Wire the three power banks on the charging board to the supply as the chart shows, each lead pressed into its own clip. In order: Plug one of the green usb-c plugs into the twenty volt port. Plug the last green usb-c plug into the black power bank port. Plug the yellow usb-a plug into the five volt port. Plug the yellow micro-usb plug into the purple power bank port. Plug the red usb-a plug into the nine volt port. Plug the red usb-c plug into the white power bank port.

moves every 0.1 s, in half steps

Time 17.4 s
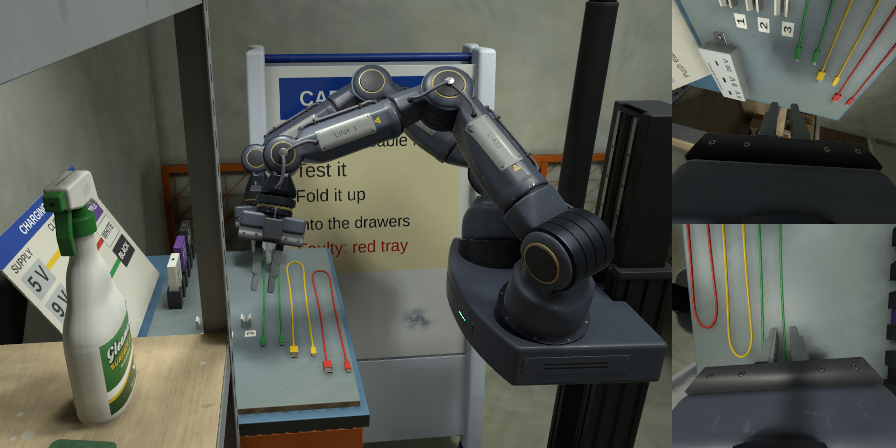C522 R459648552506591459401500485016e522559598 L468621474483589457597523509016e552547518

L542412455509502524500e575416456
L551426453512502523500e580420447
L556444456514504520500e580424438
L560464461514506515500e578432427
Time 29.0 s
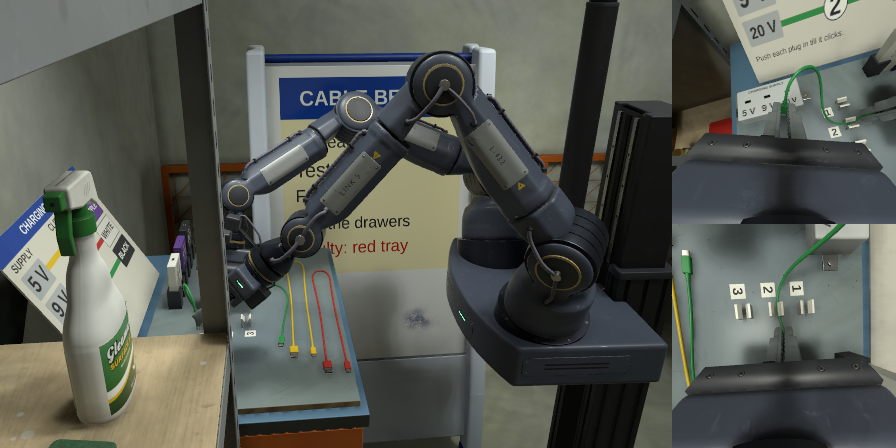C522 R443652503489590458402484491003e510568566 L441631468422562495512523597009e538536476

R503498490 L491506534535470535500e474522496
R501500494 L492510521529474529500e469526482
L495508509522482522500e474524478
L498504503
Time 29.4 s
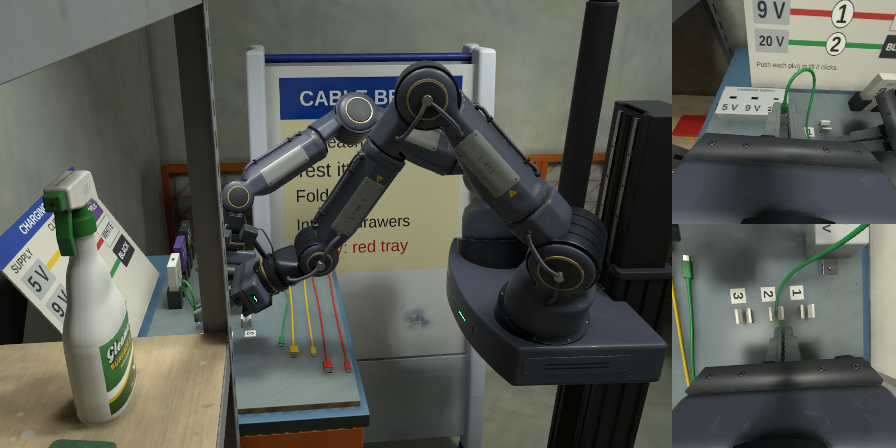C522 R443652501490590459402484491003e510568566 L439633473412546491491502600009e534540474

hold
hold
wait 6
L502498501
L501498503
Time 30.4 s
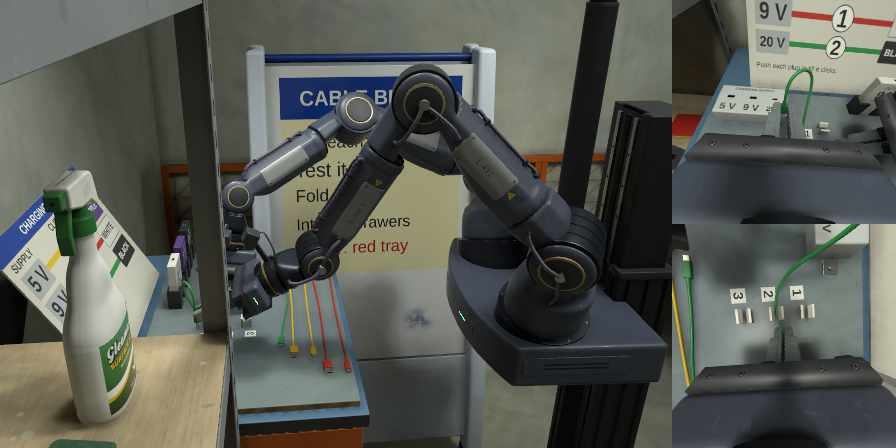C522 R443652501489590459402484491003e510568566 L439633473411545491491501600009e533540474

hold
hold
hold
L482502487e487510479
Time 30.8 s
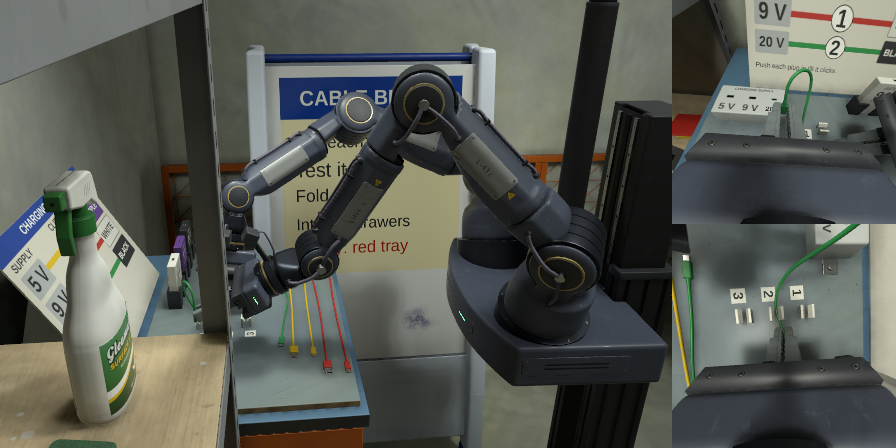C522 R443652501489590459402484491003e510568566 L439633473411545491491501600009e533540474

L463508476e475522460
L452514472503500499500e469532454
L454518475e469534458
L467520485e473532470
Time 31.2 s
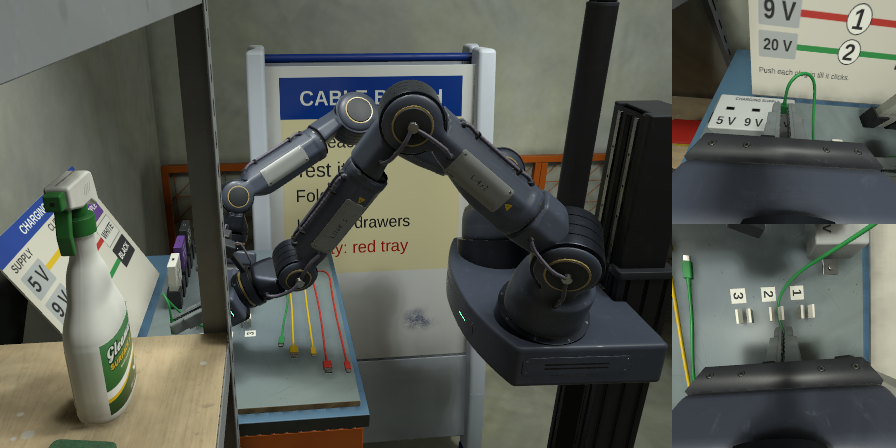C522 R443652501490590459402484491003e510568566 L429637468411546492490500600009e527546466

L481518493e480526479
L493512500e489518484
L498506499e492512486
L499502497e495508485
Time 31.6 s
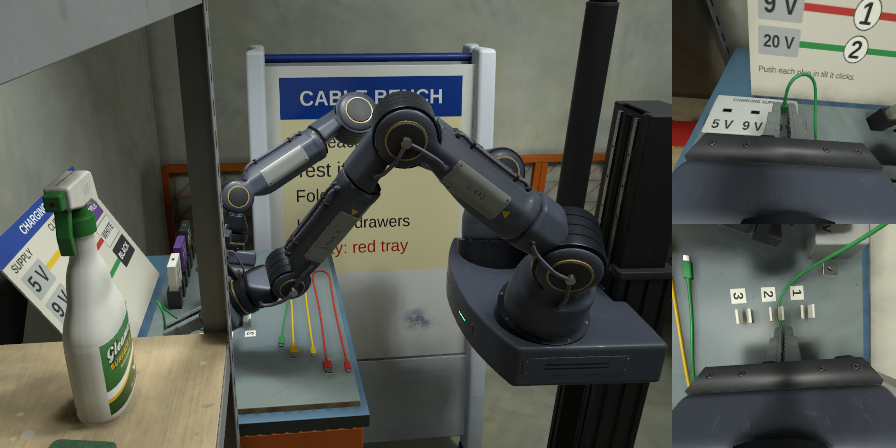C522 R443652501489590459402484491003e510568566 L427640467411545492491500600009e525549463

L499502497e495508485
L500502500e495508488
L501502503e496508491
L502504501e495508488
